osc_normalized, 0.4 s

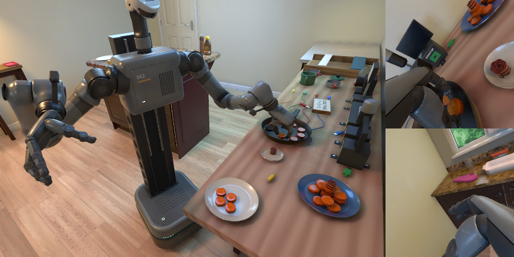R 489 -390 292, 78 43 -46, 44 -89 -9, 96, tips 17 -13 122, 29 106 123, 6 107 125, -18 107 121. L 533 381 37, -4 24 -97, -95 -32 -4, 15, tips 16 -23 124, 25 -67 125, 6 -44 66, -13 -41 59. Camera 953 -345 576, -71 44 -54, 56 82 -7

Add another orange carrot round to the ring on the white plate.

[0.000, 0.000, 0.000, 0.000, 0.000, 0.000, -1.00, 0.000, 0.000, 0.000, 0.000, 0.000, 0.000, 0.000, 0.000, 0.000, 0.000, 0.000, 0.000, 0.038, -0.207, 0.223, -0.006, 0.009, -0.378, 0.98, 0.000, 0.006, 0.000, 0.000, -0.012, 0.000, 0.000, 0.000, 0.008, -0.001, 0.007, 0.016]
